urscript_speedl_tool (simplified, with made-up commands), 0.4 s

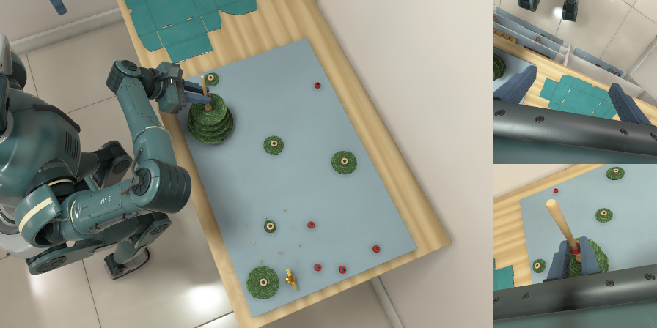R -107 922 506, 75 64 15, 20 0 -98, 16. L -450 771 689, 0 100 0, -58 0 82, 110. Base. Camera 1116, 0 94 33, 100 0 0

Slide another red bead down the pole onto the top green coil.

right: speedl(in_tool([-0.074, 0.000, 0.062, 0.00, 0.00, 0.00]), a=5)
right: rq_move(255)
left: speedl(in_tool([0.000, 0.000, 0.000, 0.00, 0.00, 0.00]), a=5)
left: rq_move(0)
set_base([0.000, 0.000, 0.000])
